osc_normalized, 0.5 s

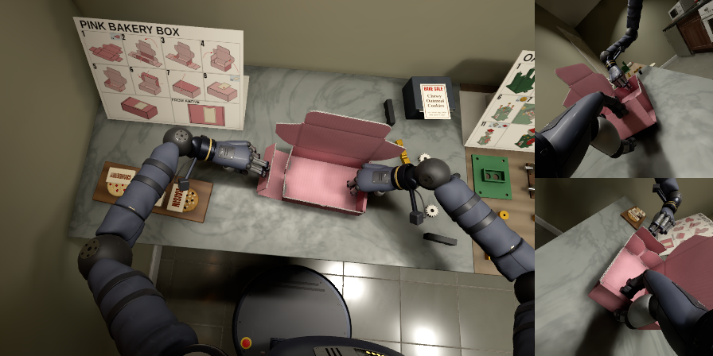R 476 -101 41, 0 0 -100, 7 100 0, 15, tips 15 30 125, 24 60 126, 6 59 126, -10 43 56, -22 42 51. L 495 206 72, -2 -47 -88, 3 88 -47, 45, tips 15 -17 124, 24 -77 125, 7 -78 125, -10 -40 66, -22 -39 59. Base. Camera 245 155 947, 26 1 -97, 10 -100 1

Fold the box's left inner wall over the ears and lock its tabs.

[0.000, 0.000, 0.000, 0.000, 0.000, 0.000, 0.81, 0.002, 0.013, -0.002, 0.000, 0.000, 0.000, 0.000, 0.000, 0.000, 0.000, 0.000, 0.000, 0.000, 0.000, 0.000, -0.012, -0.362, 0.088, -0.470, 0.024, -0.040, 0.03, -0.001, 0.007, 0.000, 0.000, -0.009, -0.001, -0.007, 0.008, 0.000, 0.000, 0.000, 0.000, 0.000, 0.000, 0.000, 0.000, 0.000, 0.000]
